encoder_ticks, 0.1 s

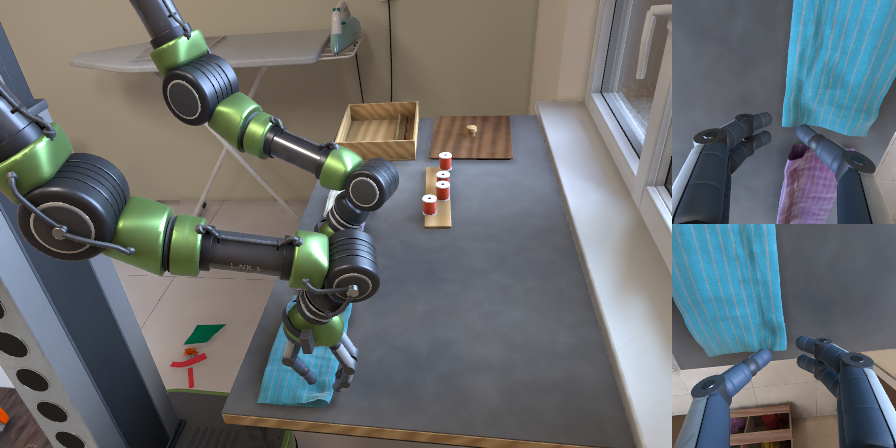R joints -14 13 60 9 -110 14, 443 -115 59, 3 0 -100, 100 1 3, 27, tips 0 -23 145, 12 21 147, -12 21 146. L joints -16 14 59 10 -109 16, 442 99 58, 3 0 -100, -100 0 -3, 26, tips 0 22 146, 12 -21 146, -12 -21 146. Torso joints 757. Base. Camera 640 -668 729, -21 81 -55, 98 19 -11
1889,2197,2726,2150,800,2206,27,0,-23,145,12,21,147,-12,21,146,1866,2205,2714,2167,808,2234,26,0,22,146,12,-21,146,-12,-21,146,757,0,0,2048

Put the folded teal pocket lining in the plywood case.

1886,2249,2585,2147,871,2191,27,0,-22,145,12,21,147,-12,21,146,1869,2251,2581,2166,878,2223,27,0,23,146,12,-21,146,-12,-21,146,757,0,0,2048
